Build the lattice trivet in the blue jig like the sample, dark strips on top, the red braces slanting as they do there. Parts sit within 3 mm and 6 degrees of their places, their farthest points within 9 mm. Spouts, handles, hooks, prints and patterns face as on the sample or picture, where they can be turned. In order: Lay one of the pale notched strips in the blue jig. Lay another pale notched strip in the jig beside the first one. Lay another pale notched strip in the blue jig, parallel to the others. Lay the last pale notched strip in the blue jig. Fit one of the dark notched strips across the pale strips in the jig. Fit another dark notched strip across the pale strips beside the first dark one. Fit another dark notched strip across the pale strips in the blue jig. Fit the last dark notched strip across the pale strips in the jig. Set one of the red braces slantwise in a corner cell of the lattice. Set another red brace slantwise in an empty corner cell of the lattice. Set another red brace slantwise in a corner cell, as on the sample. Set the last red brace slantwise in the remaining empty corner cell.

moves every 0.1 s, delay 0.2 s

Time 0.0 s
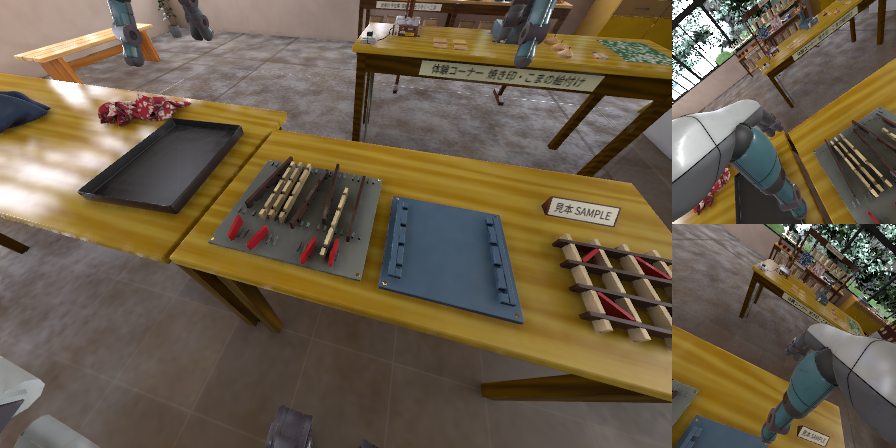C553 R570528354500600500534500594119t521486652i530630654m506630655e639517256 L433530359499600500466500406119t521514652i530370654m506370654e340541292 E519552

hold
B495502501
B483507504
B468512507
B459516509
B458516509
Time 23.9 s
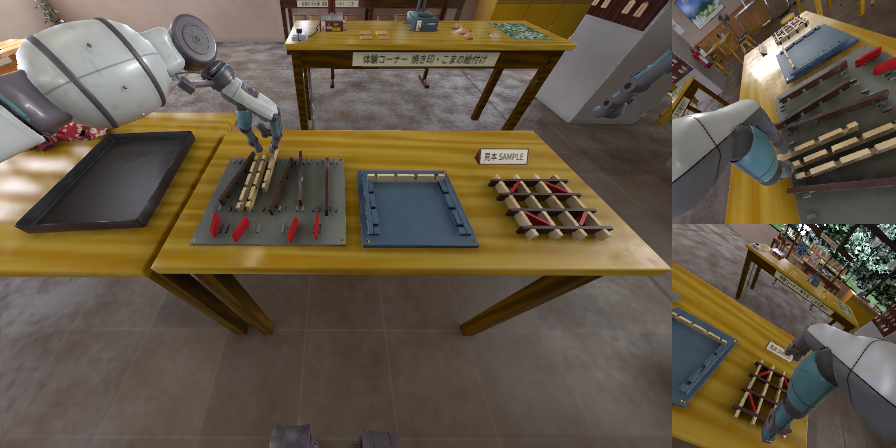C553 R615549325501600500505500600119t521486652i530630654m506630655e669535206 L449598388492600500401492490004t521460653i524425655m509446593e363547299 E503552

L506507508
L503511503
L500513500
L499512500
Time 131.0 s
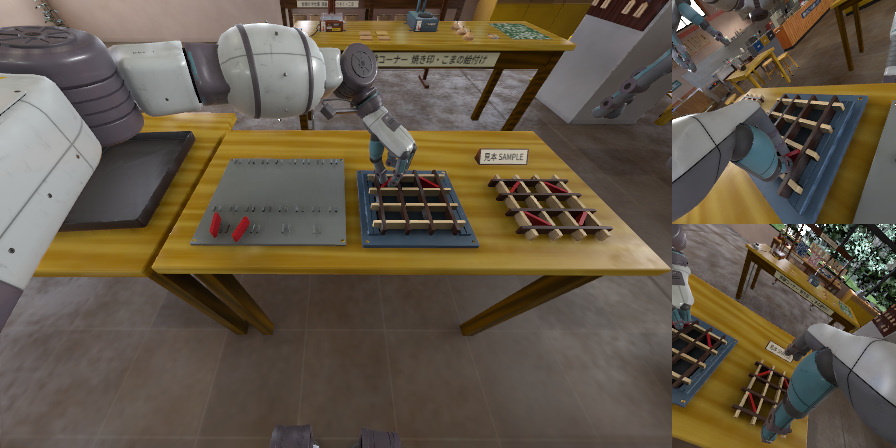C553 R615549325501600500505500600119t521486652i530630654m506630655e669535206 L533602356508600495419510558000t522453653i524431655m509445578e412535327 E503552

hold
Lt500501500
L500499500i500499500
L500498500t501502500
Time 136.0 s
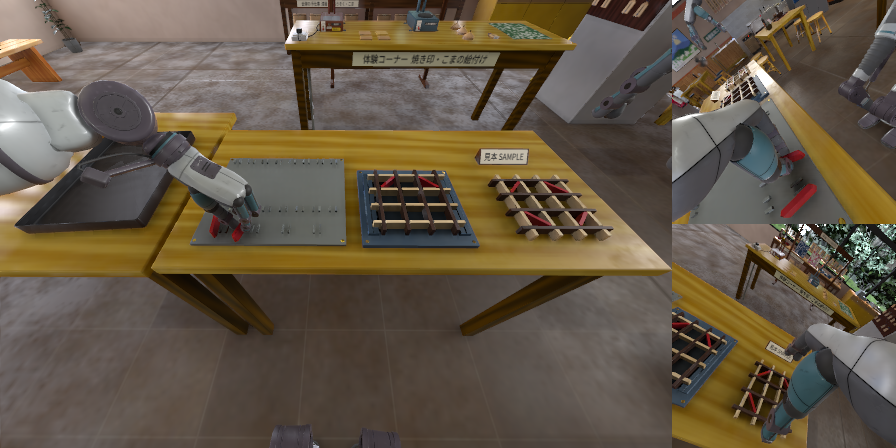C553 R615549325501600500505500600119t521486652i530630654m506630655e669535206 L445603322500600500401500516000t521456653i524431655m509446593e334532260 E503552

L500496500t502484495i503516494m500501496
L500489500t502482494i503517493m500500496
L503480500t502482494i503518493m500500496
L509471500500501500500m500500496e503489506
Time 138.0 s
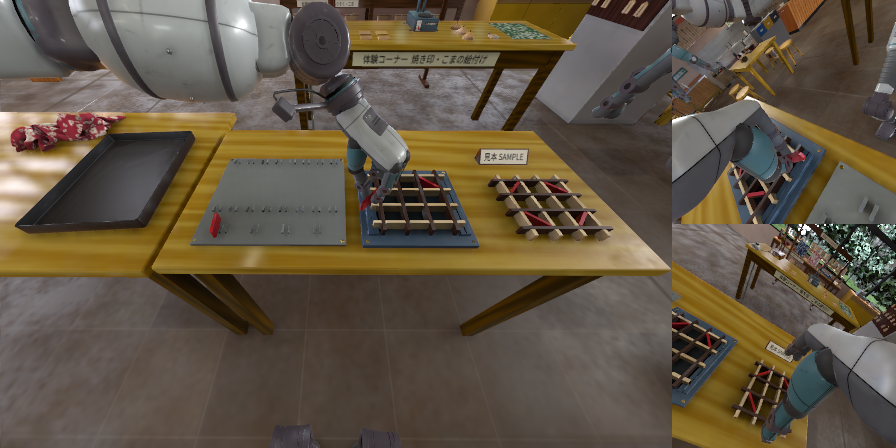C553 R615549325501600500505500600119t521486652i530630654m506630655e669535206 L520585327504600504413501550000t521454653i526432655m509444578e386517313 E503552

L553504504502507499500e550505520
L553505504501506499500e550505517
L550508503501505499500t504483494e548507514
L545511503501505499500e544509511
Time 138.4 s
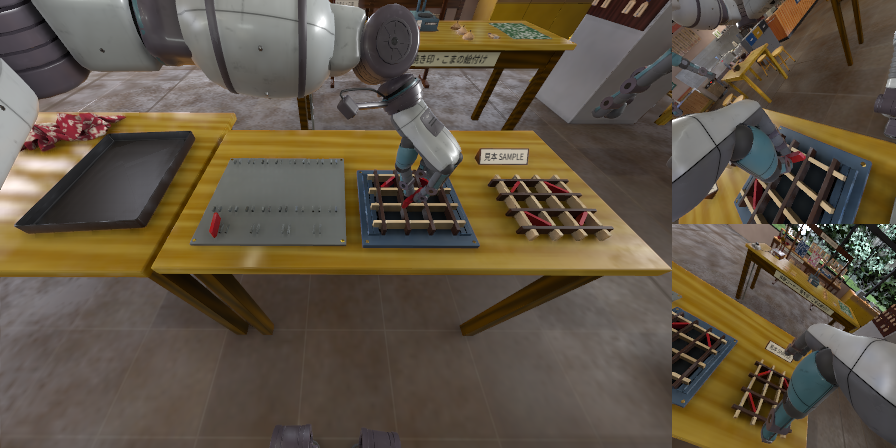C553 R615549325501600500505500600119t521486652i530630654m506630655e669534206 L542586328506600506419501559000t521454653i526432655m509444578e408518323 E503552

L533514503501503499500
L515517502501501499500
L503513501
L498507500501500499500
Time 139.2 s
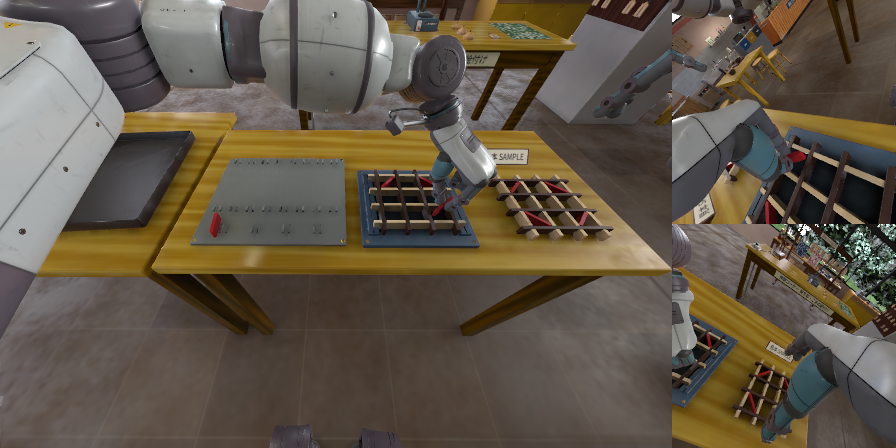C553 R615549325501600500505500600119t521486652i530630654m506630655e669535206 L559594329508599507423502564000t522454653i526432655m509444578e428524329 E503552

L500501500498498498500
L499502500498497497500
L499502501499496497500
L500501501499496498500
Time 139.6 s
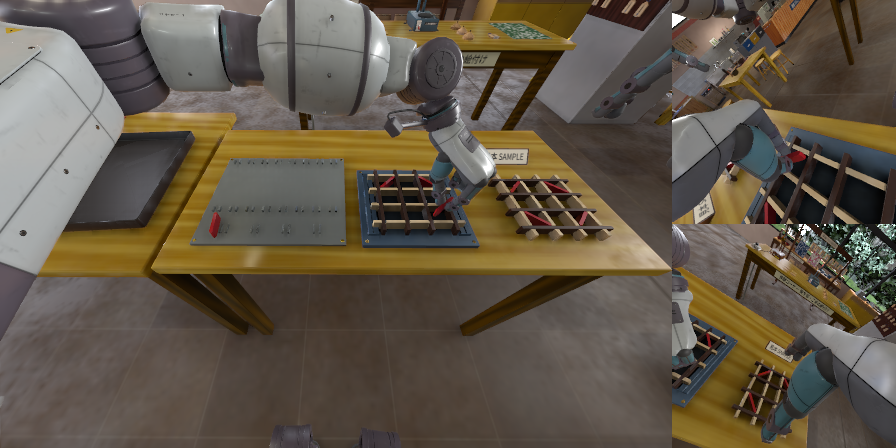C553 R615549325501600500505500600119t521486652i530630654m506630655e669535206 L559595329509599505422504562000t522454653i526432655m509444578e427525329 E503552

L500501500498497498500
L500502500498497497500t505483494
L499503500498497497500
L499503499
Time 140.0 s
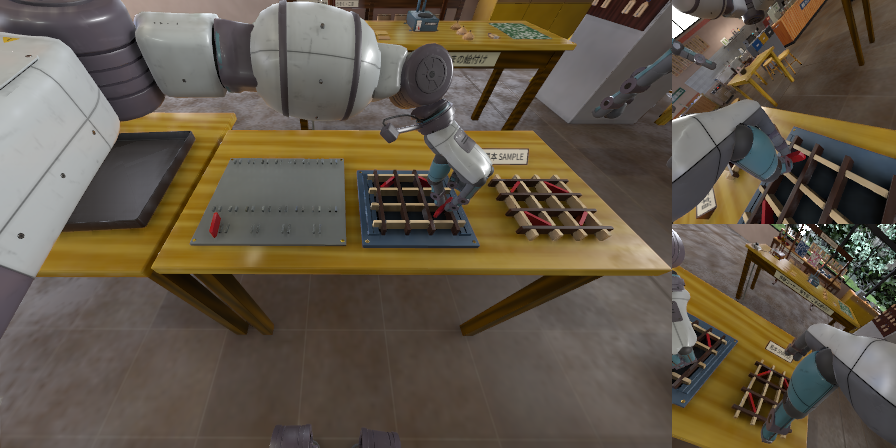C553 R615549325501600500505500600119t521486652i530630654m506630655e669535206 L559595329512599503419508558000t522454653i526432655m509444578e424527328 E503552

L499504499
L499504499e501498500
L499504499499500502500
L500504500496500504500
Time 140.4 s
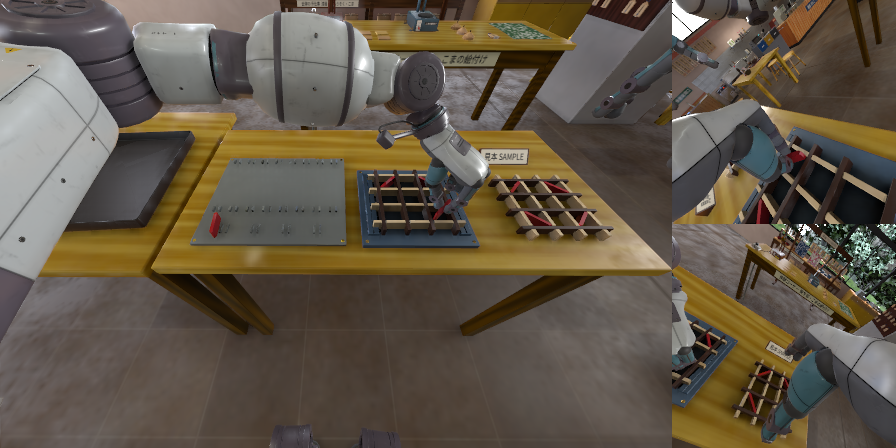C553 R615549325501600500505500600119t521486652i530630654m506630655e669535206 L559597329514599502418511556000t522454653i526432655m509444578e422529328 E503552

L502506502494500505500
L502505501496500504500
hold
hold
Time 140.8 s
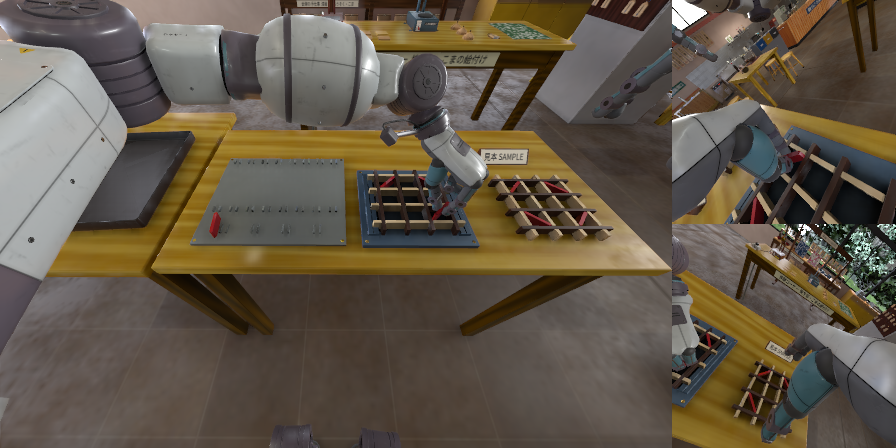C553 R615549325501600500505500600119t521486652i530630654m506630655e669535206 L559598329509600496417510555000t522454653i526432655m509444578e425529329 E503552

hold
L500501500t505486495i501515494
L500503500t505488496i501512495
L500505500t505490497i501510496
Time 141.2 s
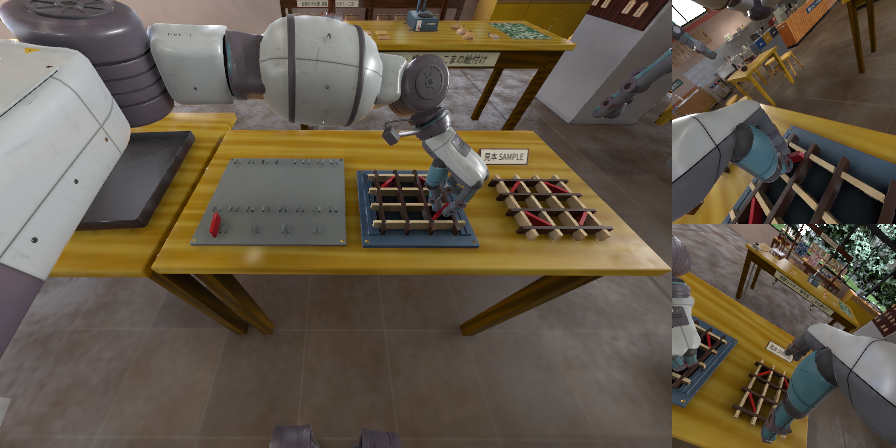C553 R615549325501600500505500600119t521486652i530630654m506630655e669535206 L559599329508600496417509555000t522454653i526432655m509444578e426529329 E503552

L500507500t505491497i501509497
L500508500t505492498i501508498
L500507500t504492498
L500506500t504493498
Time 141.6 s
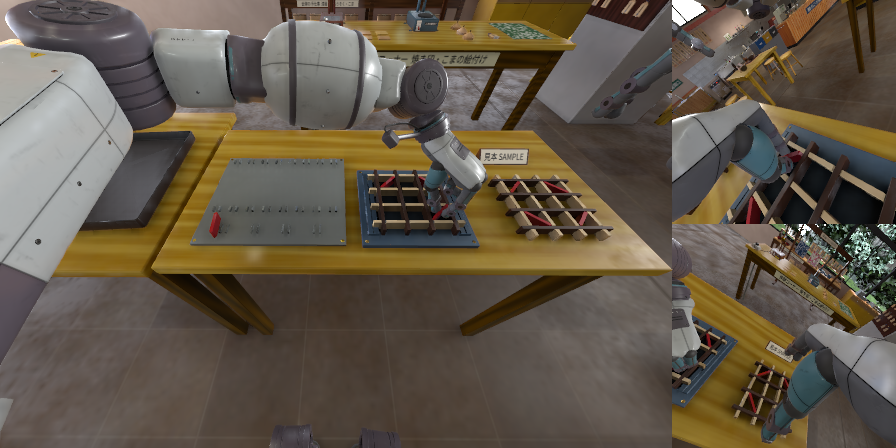C553 R615549325501600500505500600119t521486652i530630654m506630655e669535206 L559601329508600496417509555000t522454653i525432655m509444578e426531329 E503552

L500504500i501507497
L500503500
Li500507498
hold
hold
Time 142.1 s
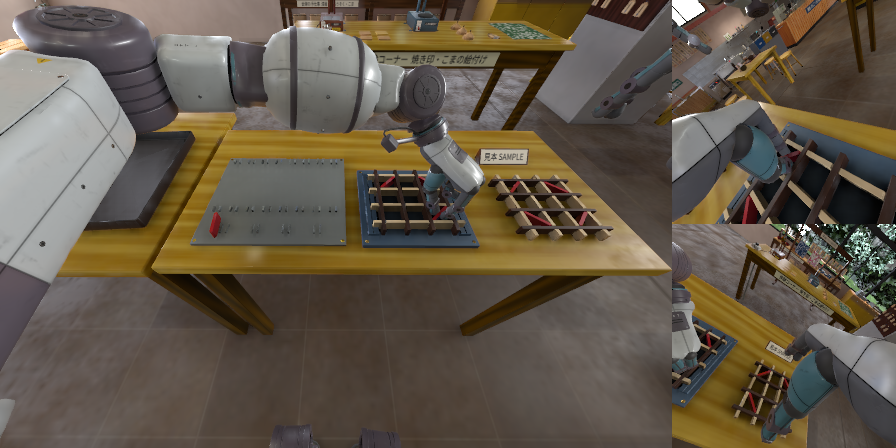C553 R615549325501600500505500600119t521486652i530630654m506630655e669535206 L559602329508600496417509555000t522454653i525432655m509444578e427532329 E503552

Lt503495499i501505498
L500501501t501498500i500501500
Lt500500499i500499500
Lt500501500
L500500500i500499500
L500498500t501502500
L500496500t501503500i500498500e501496500
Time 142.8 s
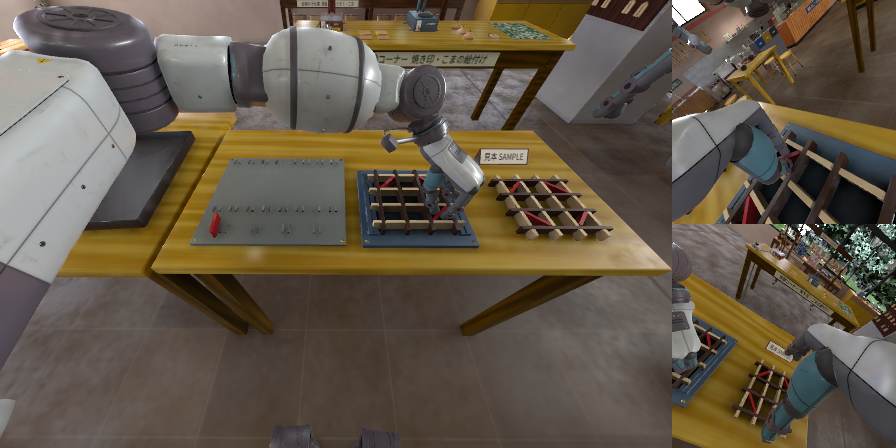C553 R615549325501600500505500600119t521486652i530630654m506630655e669535206 L559602329508600496417509555000t521455652i524430655m509444578e427532329 E503552

L500495500e501495500
L500496500e500497500
Le500499500
Lt500499500m500500501
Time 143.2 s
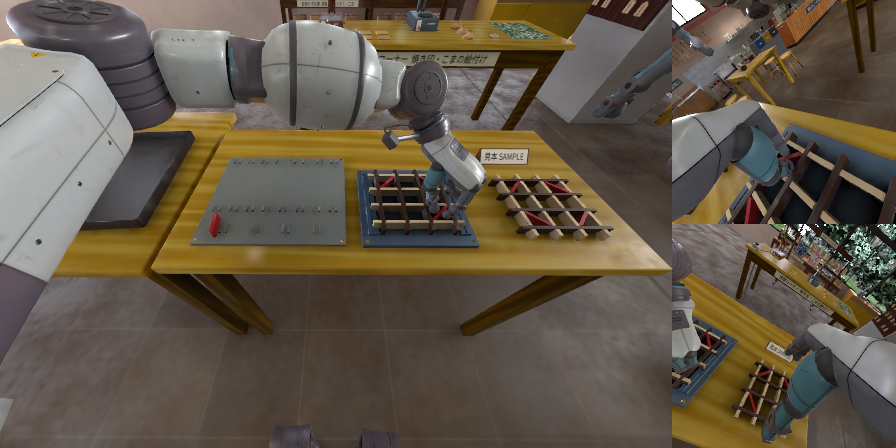C553 R615549325501600500505500600119t521486652i530630654m506630655e669535206 L559600329508600496417509555001t522458652i525429655m509444578e427530329 E503552

Li500498499m500501506
L500499500t499500501i499497500m500500506
L500492500i499497500m500501505
L496485500m500500503
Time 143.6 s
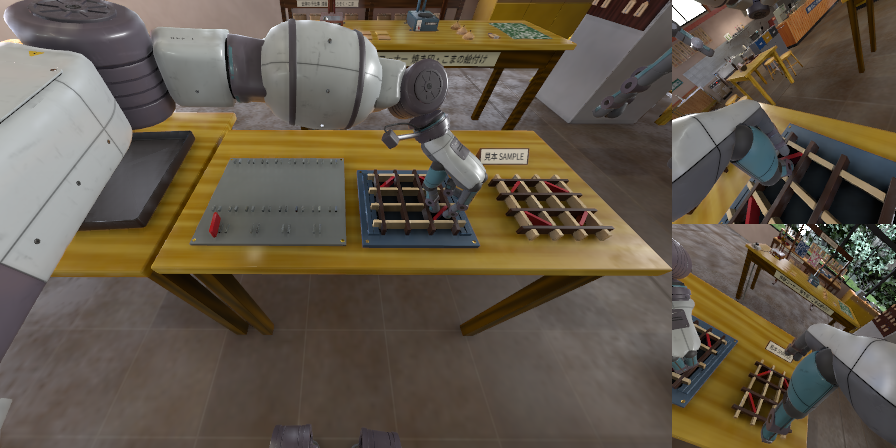C553 R615549325501600500505500600119t521486652i530630654m506630655e669535206 L559600329508600496417509555001t522458653i525428655m509445582e426530329 E503552

L481483499500498500500i500499500m500500503e479487495
L464486498500495500500m500500503e460483490
L451489498500493500500t500501500m500500503e449486486
L446492498500492501500m500500503e444488482
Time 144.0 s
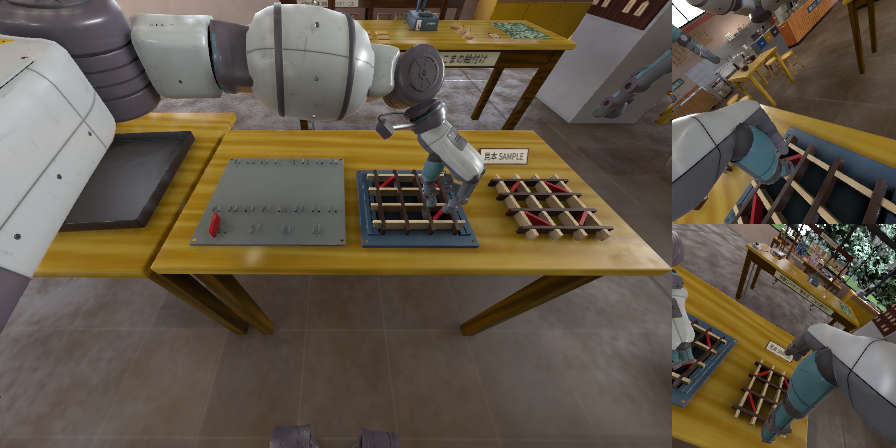C553 R615549325500600500505500600119t521486652i530630654m506630655e669535206 L554595329508600497416509553003t521458653i524425655m509445587e422527328 E503552

L445494497499491501500m500500503e445489479
L446495497499490501500m500501504e445491476
L445498497499490502500e446491473
L445497498500490502500e449493471
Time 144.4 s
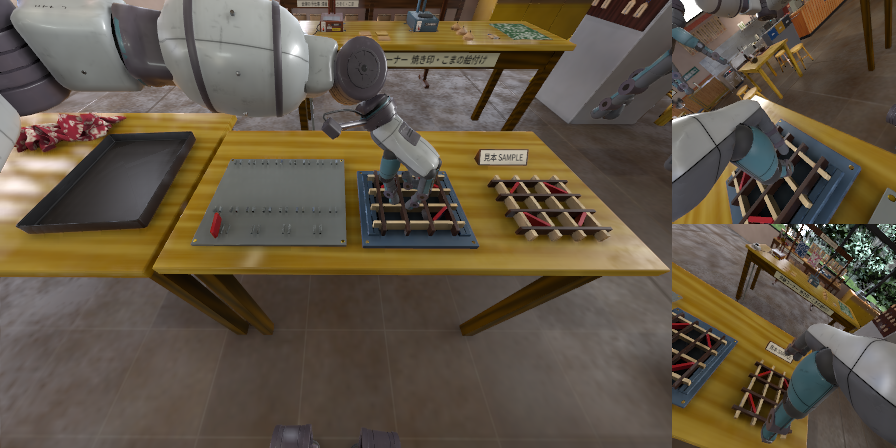C553 R615549325501600500505500600119t521486652i530630654m506630655e669535206 L532592328508600498410508542004t521459653i524425655m509445591e400522321 E503552

L445497498500489502500e449494467
L444499497499489502500e450495464
L445499498499489502500e453495462
L445499498499488502500e454498459
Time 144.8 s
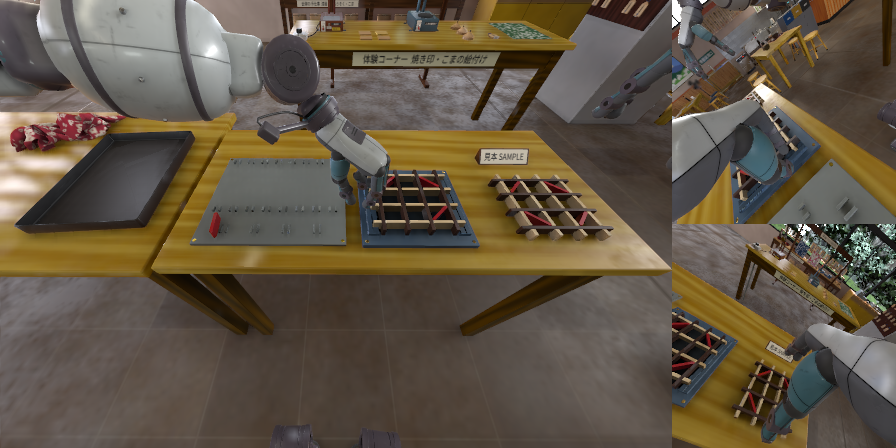C553 R615549325500600500505500600119t521486652i530630654m506630655e669535206 L508591327506600499404506527003t521459653i524425655m509446593e377519308 E503552

L445501497499488502500e456503457
L445500498500489502500e460504456
L445501497500489502500e461507453
L445501497500489502500e465507452
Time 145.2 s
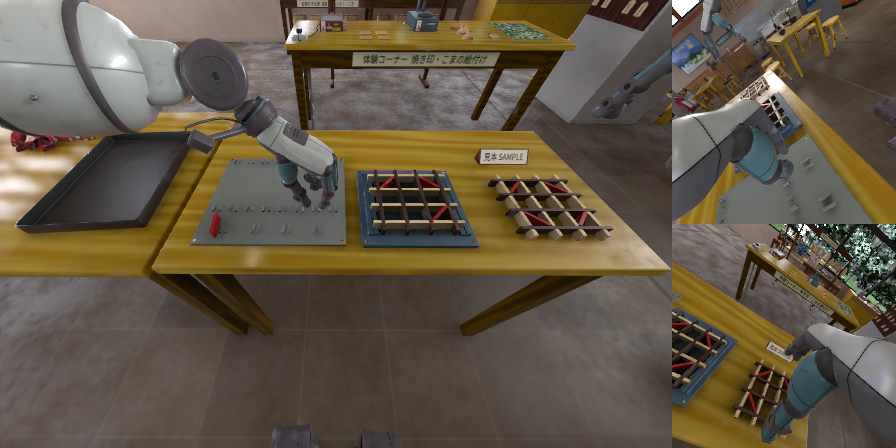C553 R615549325500600500505500600119t521486652i530630654m506630655e669535206 L484591327504600500401504510003t521459653i524425655m509446593e357518291 E503552

L445503497499489502500e468512452
L445503498500490502500e471513451
L445505498500490501500e474514450
L446505498499491501500
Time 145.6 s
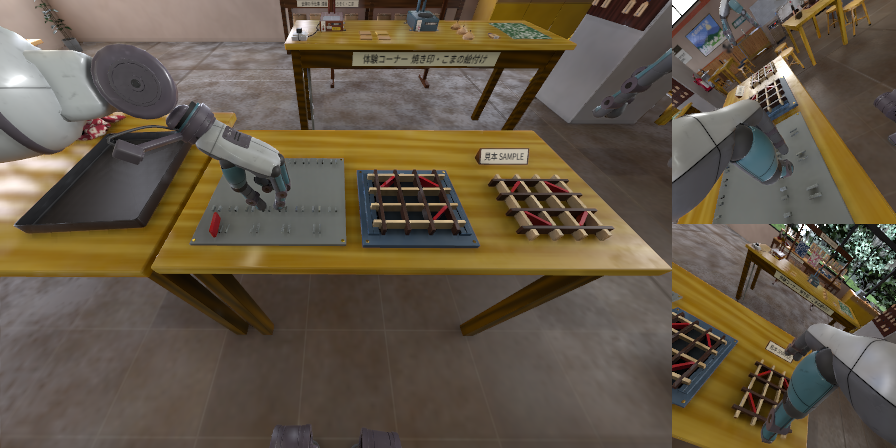C553 R615549325500600500505500600119t521486652i530630654m506630655e669535206 L461591326502600500400502494003t521459653i524425655m509446593e340522270 E503552

L448506498499492502500
L452509498500493502500
L464511499500495502500
L477511499500497501500
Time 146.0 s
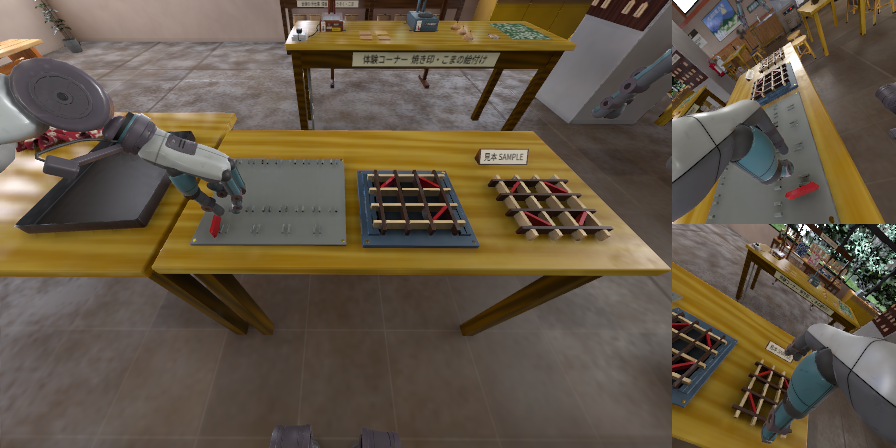C553 R615549325501600500505500600119t521486652i530630654m506630655e669535206 L438594325501600500402501481003t521459653i524425655m509446593e330530249 E503552

L490507500
hold
hold
hold
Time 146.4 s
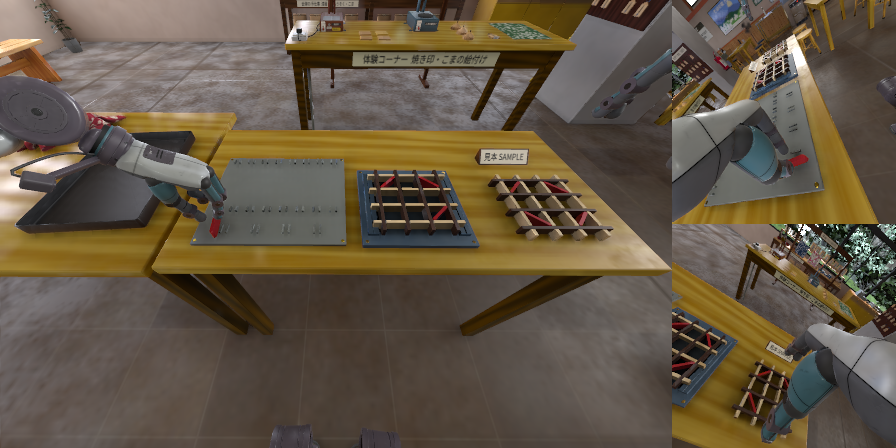C553 R615549325501600500505500600119t521486652i530630654m506630655e669535206 L429597325501600500403501477003t521459653i524425655m509446593e327534239 E503552

L500505501
L500510501
L500513500
L500512500
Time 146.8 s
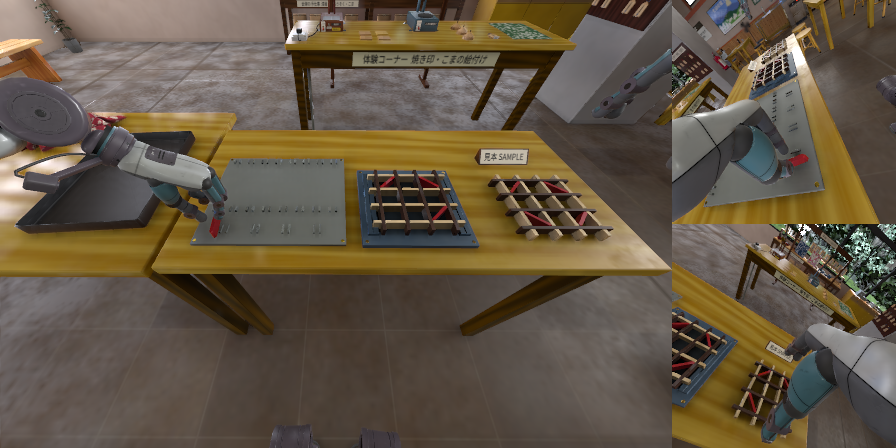C553 R615549325501600500505500600119t521486652i530630654m506630655e669535206 L429599325500600500403500477003t521459653i524425655m509446593e327534240 E503552

L500508500
hold
hold
hold
